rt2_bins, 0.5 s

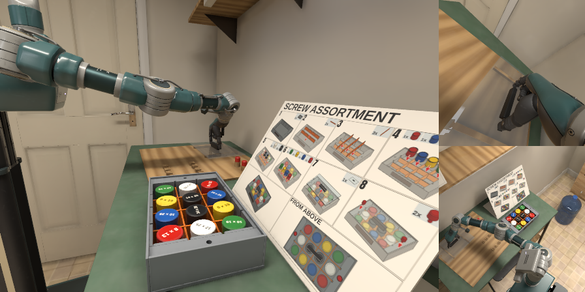R 683 5 926, 1 0 -100, 2 100 0, 62, tips 15 -6 124, 15 99 125, 6 43 74, -10 40 66, -22 39 60. Base. Camera 284 -881 1162, 42 88 -25, 91 -42 3

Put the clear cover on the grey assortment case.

0 128 128 128 128 128 128 160 129 148 129 129 110 129 128 128 126 128 127 126 129 129 126 128 128 128
